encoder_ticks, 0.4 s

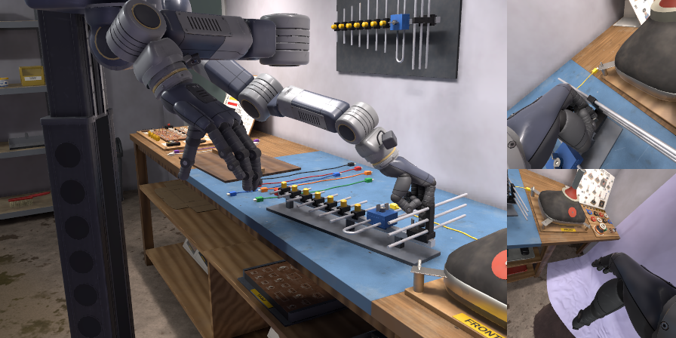R joints 5 89 86 124 -55 -105 -103, 291 -461 263, 0 0 -100, 94 -34 0, 96, tips 15 -12 123, 21 106 124, 4 106 125, -13 107 122, -28 104 102. L joints -30 64 -40 21 6 -53 72, 648 -160 83, 4 -20 -98, -98 -21 0, 0, tips 21 -44 80, 16 -53 126, 6 -44 75, -10 -40 66, -23 -39 59. Torso joints 581. Base. Camera 412 -1166 452, -9 96 -24, 100 9 -4
2104,3055,3030,3460,1422,857,874,96,15,-12,123,21,106,124,4,106,125,-13,107,122,-28,104,102,1703,2780,1593,2283,2113,1442,2866,0,21,-44,80,16,-53,126,6,-44,75,-10,-40,66,-23,-39,59,581,0,0,2048

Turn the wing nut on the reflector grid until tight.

2105,3056,3029,3462,1421,856,873,96,15,-12,123,21,106,124,4,106,125,-13,107,122,-28,104,102,1719,2752,1587,2348,2104,1407,2877,0,21,-44,80,17,-49,125,6,-44,74,-10,-40,67,-23,-39,59,581,0,0,2048
